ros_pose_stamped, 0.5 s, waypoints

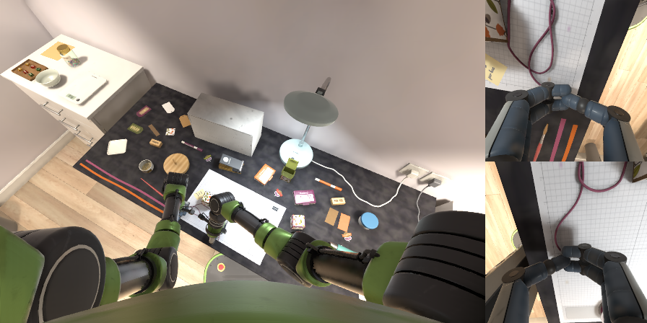R 272 106 15, -1 0 -100, 89 -46 0, 0, tips 0 -3 128, 12 2 131, -12 2 130. L 353 278 15, 0 -1 -100, -92 38 0, 0, tips 0 3 128, 12 -2 130, -12 -2 131. Base. Head 0 62. Camera 94 1 1015, 47 0 -88, 0 -100 0
right_pose: {position: {x: 0.2721, y: 0.1064, z: 0.0152}, orientation: {x: -0.854, y: -0.520, z: 0.003, w: 0.000}}
right_gripper: {position: 0.0000}
right_thumb: {thumb_x: 0.0000, thumb_y: -0.0030, thumb_z: 0.1282}
right_index: {index_x: 0.0115, index_y: 0.0023, index_z: 0.1306}
right_middle: {middle_x: -0.0115, middle_y: 0.0022, middle_z: 0.1304}
left_pose: {position: {x: 0.3531, y: 0.2783, z: 0.0147}, orientation: {x: 0.555, y: -0.832, z: 0.002, w: 0.002}}
left_gripper: {position: 0.0000}
left_thumb: {thumb_x: 0.0000, thumb_y: 0.0029, thumb_z: 0.1279}
left_index: {index_x: 0.0115, index_y: -0.0019, index_z: 0.1303}
left_middle: {middle_x: -0.0115, middle_y: -0.0016, middle_z: 0.1307}
base: {forward: 0.0000, left: 0.0000, turn_left: 0.000}
head: {pan: -0.001, tilt: 1.081}

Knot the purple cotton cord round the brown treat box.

right_pose: {position: {x: 0.2671, y: 0.1094, z: 0.0118}, orientation: {x: -0.852, y: -0.518, z: 0.035, w: 0.060}}
right_gripper: {position: 0.0451}
right_thumb: {thumb_x: 0.0000, thumb_y: -0.0332, thumb_z: 0.1292}
right_index: {index_x: 0.0115, index_y: 0.0314, index_z: 0.1304}
right_middle: {middle_x: -0.0115, middle_y: 0.0313, middle_z: 0.1302}
left_pose: {position: {x: 0.3472, y: 0.2809, z: 0.0116}, orientation: {x: 0.554, y: -0.829, z: -0.059, w: 0.040}}
left_gripper: {position: 0.0461}
left_thumb: {thumb_x: 0.0000, thumb_y: 0.0331, thumb_z: 0.1295}
left_index: {index_x: 0.0115, index_y: -0.0314, index_z: 0.1302}
left_middle: {middle_x: -0.0115, middle_y: -0.0319, middle_z: 0.1305}
base: {forward: 0.0000, left: -0.0001, turn_left: 0.000}
